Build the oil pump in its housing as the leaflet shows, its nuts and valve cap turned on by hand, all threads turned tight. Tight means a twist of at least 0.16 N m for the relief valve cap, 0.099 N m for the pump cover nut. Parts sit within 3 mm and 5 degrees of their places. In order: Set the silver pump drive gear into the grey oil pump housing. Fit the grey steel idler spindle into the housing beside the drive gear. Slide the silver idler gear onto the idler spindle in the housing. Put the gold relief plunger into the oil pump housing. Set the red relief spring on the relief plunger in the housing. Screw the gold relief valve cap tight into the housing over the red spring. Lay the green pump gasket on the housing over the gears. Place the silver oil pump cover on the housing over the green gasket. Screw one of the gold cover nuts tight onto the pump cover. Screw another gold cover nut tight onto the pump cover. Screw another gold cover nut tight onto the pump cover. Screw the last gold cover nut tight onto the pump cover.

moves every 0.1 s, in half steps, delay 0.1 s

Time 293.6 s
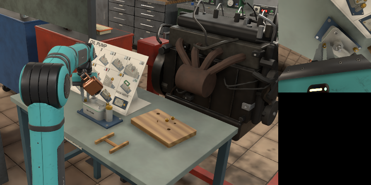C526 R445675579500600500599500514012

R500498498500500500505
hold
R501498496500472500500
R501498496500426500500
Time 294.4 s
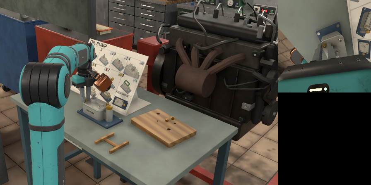C526 R445675579500600499571501570017

R501496496502360500500
R500496498500360500500
R500496498500360500500
R500498498500358500500
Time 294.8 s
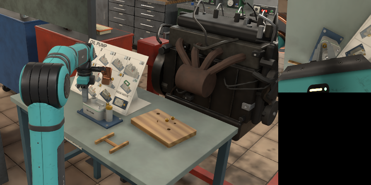C526 R445675579500600500496500600017

R501498496502360500500
R501498496502360500500
R501496496502360500500
R500496498502358500500
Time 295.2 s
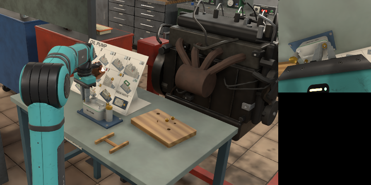C526 R445675579500600500424500565017

R500496498500360500500
R500496498500360500500
R500496498500360500500
R500498498500358500500
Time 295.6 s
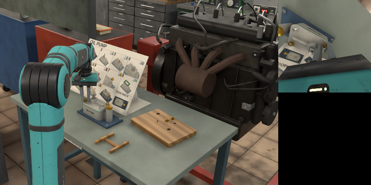C526 R445675579500600500401500487017

R500498498500358500500
R500498498500360500500
R498496498500360500500
R499496496500360500500
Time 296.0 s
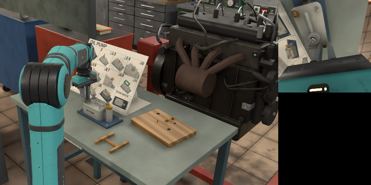C526 R445675580500600500443500418017

R500496498500360500500
R500496498500360500500
R500496498500360500500
R500498498500380500500
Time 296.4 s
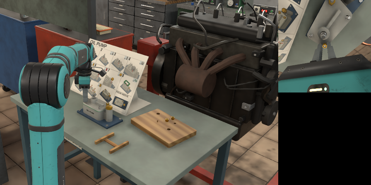C526 R445675580500600500522501402017

R501498496500424500500
R500498498500466500483
hold
hold
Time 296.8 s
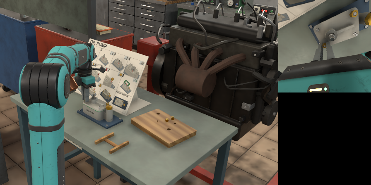C526 R445675579499600500561501421013

hold
R500496498500522500500
R500496498500564500500
R500496498500606500500
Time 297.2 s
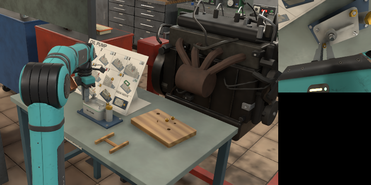C526 R445675579500600500556500417012

R498496498500630500500
R498496498500638500500
R498496498500640500500
R498496498502642500500
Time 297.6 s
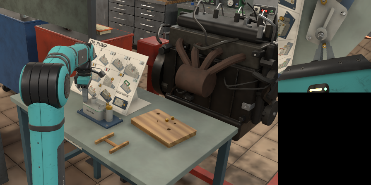C526 R445675579500600500486500401012

R500496498502642500500
R500496498502642500500
R500496498502640500500
R500496500502640500500
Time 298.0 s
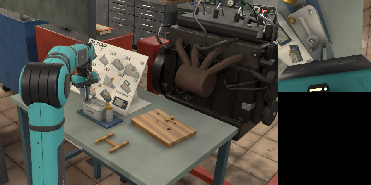C526 R445675579500600499417500444012

R500496500502640500500
R500496500502642500500
R500496500502642500500
R500496500502640498500
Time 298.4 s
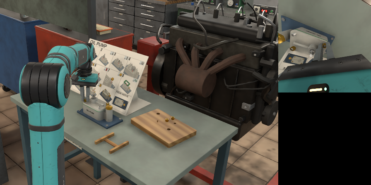C526 R445675579499600499403500524012

R500496500500640498500
R500496498500640498500
R500496498500642500500
R500496498502640500500
